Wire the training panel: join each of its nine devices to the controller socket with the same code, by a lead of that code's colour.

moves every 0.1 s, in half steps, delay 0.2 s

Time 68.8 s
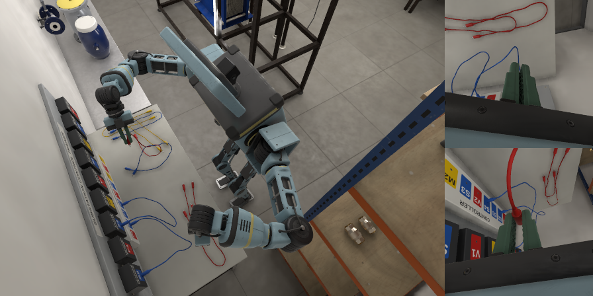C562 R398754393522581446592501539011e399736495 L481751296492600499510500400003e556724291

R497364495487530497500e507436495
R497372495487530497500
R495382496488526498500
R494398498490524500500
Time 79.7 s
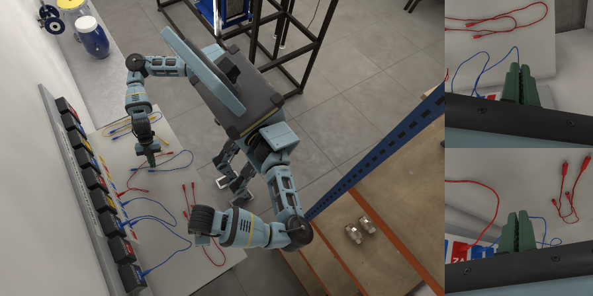C562 R415800385513583446597500524003e399737489 L481751296492600499510500400003e557723291

R508526545502430501500e505552509
R509532553503424502500
R509530556502418504500
R511532557500414503500
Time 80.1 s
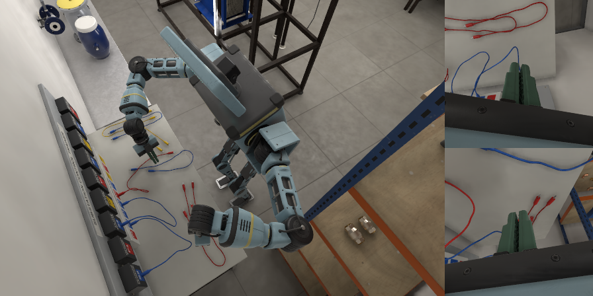C562 R417805394537584460574500568003e399745493 L481751296492600499510500400003e556724291

R510536559502414501500
R507538559502414501500e499512469
R505540558500420503521e499508469
R504546557500436503500e501512486
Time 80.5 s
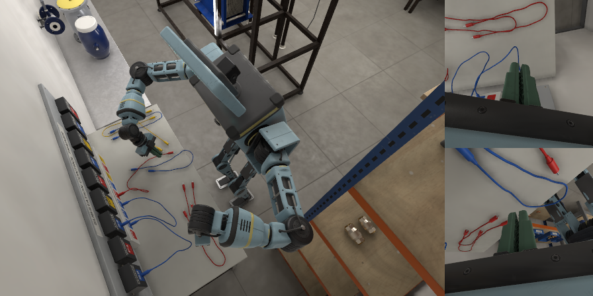C562 R419812407552585489520500598003e400750489 L481751296492600499510500400003e556724291

R505550552499456502500e503516502
R505544539500478500500
R503530525
R501514511
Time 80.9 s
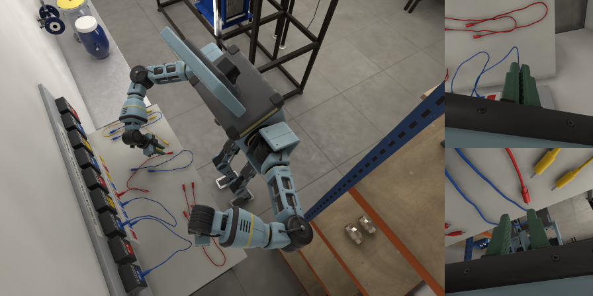C562 R420822418551585511479500598024e400753486 L481751296492600499510500400003e556724291

R500504503
hold
hold
R507508501
R513516503
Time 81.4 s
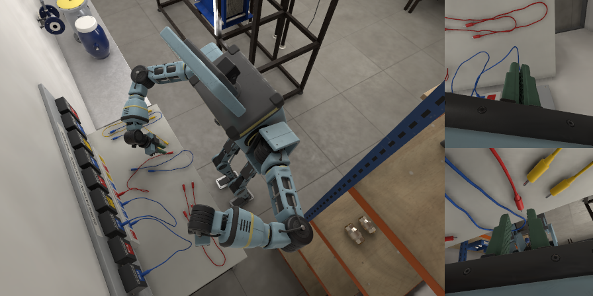C562 R420825420551585512478500598024e401755488 L481751296492600499510500400003e556724291

R522526505
R526532506
R523538506
R516536505
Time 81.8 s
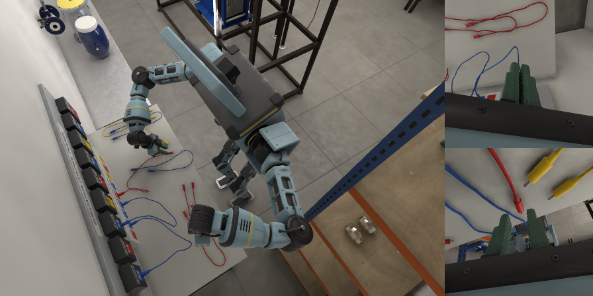C562 R424829421551585511478500598024e401756488 L481751296492600499510500400003e556724291

R508528503
R502520501
R500510500
R500504500
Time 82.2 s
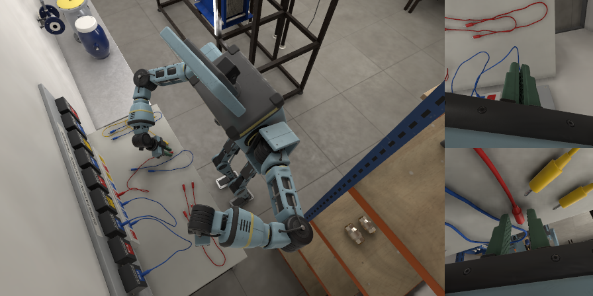C562 R427836422551585512478500598024e402760488 L481751296492600499510500400003e556724291

R500504500500498500476
hold
hold
hold
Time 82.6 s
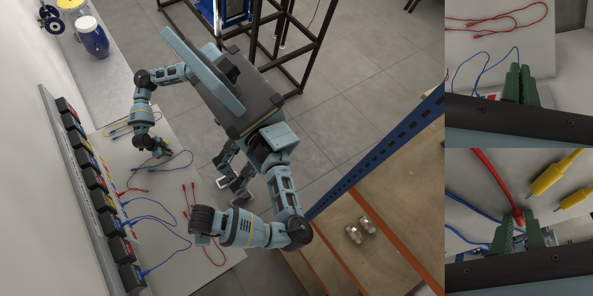C562 R426836422551585512477500597012e402761487 L481751296492600499510500400003e556724291

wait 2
R500490500
R499472502499502502500e495480509
R489444504499514502500e492464527
R478422508500528500500e494458546
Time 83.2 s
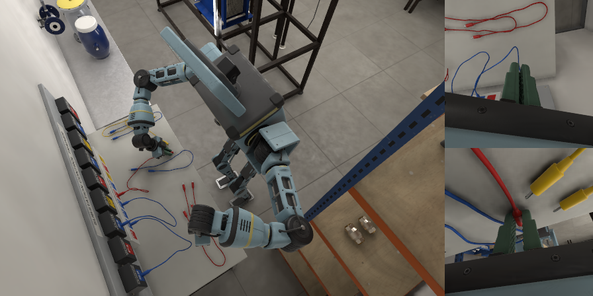C562 R426836422551585512477500597011e402761488 L481751296492600499510500400003e556724291

R470416509500550497500e502458568
R461416510500568497500
R453422514500578500500
R449424516500580500500
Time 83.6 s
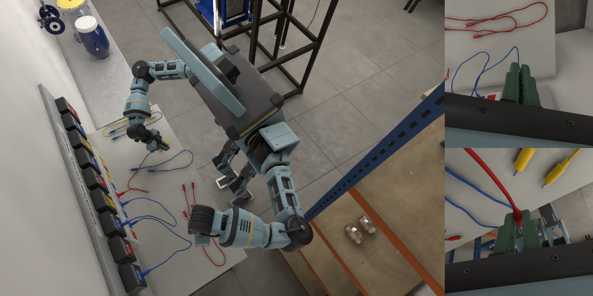C562 R423823423551586504492500600011e401752497 L481751295492600499510500400003e556724291

R445426518498580499500
R441428520498580499500e532462579
R439432523501580498500e534464570
R434434525501580498500e536470561
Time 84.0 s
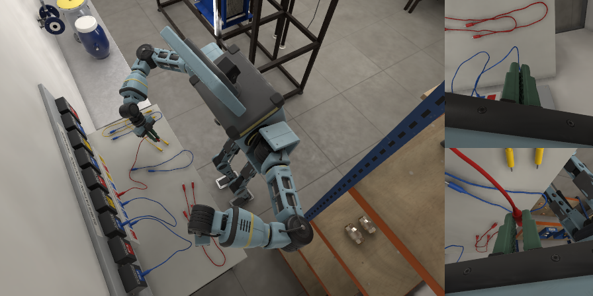C562 R412804427543585472554501584011e407745517 L481751296492600499510500400003e557724291

R430434526500580500500e538474558
R429438528500580500500e536478551
R428438530500580500500e530482539
R427438531500580500500e525484530
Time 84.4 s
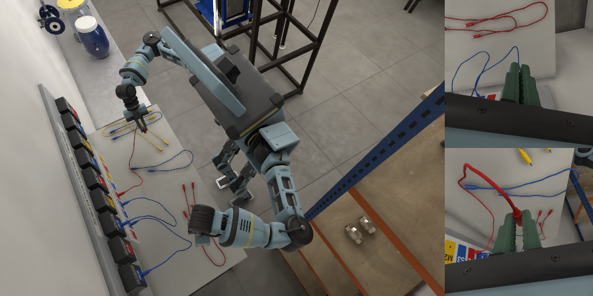C562 R398790432521585452592500539011e414738531 L481750296492600499510500400003e556724291

R425440533500580500500e518484519
R425442533500578500500
R423442533500580500500
R420446533500580500500
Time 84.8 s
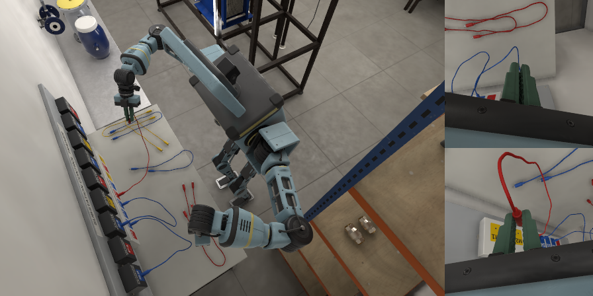C562 R384778438494585448599500488011e420734537 L481751296492600499510500400003e556724291

R417448531500580500500
R415452527500574500500
R412468512499552502500
R410486495499528502500e466488453
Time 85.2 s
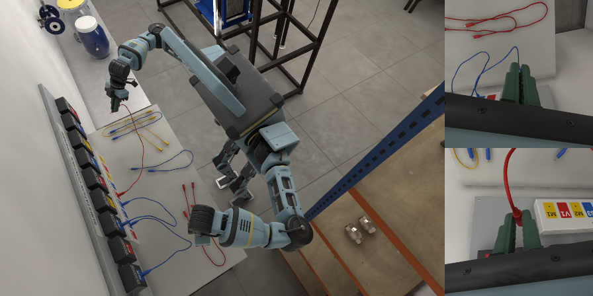C562 R365765446463585463571500430011e418731536 L481751296492600499510500400003e556724291

R418506478e465488447
R429512467502502501500
R448512469
R468508480
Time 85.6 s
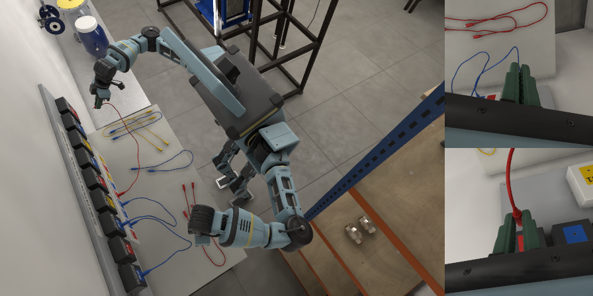C562 R347761446455585473551500414011e411729526 L481751296492600499510500400003e556724291

R485500490
hold
hold
hold
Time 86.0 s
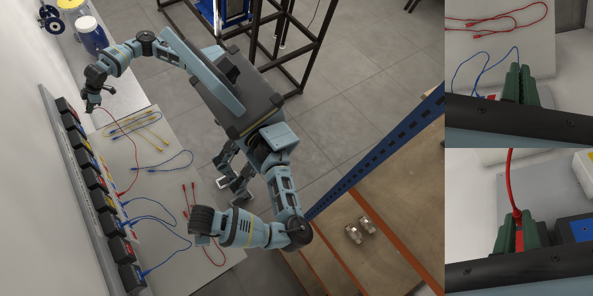C562 R339762441455585474551501414011e407729519 L481751295492600499510500400003e556724291

R495494496501500498500
R489486491501502496500
R486484489
R483488489501502498500
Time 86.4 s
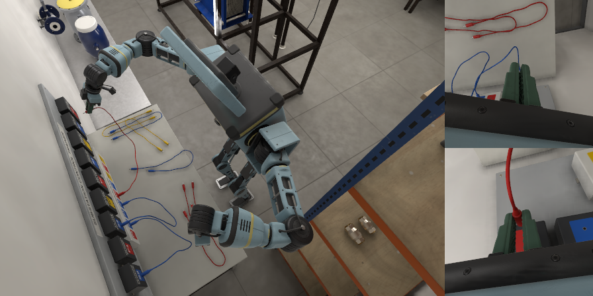C562 R338762441455585474551501414011e407729518 L481751296492600499510500400003e556724291

R485494490
R485498490
R485500493
R486500492
